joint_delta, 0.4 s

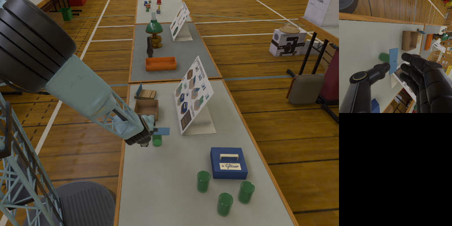R joints 80 80 32 118 25 16 -150, 473 -157 170, 37 64 -67, 33 58 74, 26, tips 0 -26 176, 30 23 178, 0 24 178, -30 23 178. Torso joints 814. Base. Camera 208 -919 893, 35 70 -62, 89 -46 -1

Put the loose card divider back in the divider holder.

R583624513387432683480499t500500500i500500500m500500500r500500500 B500500500
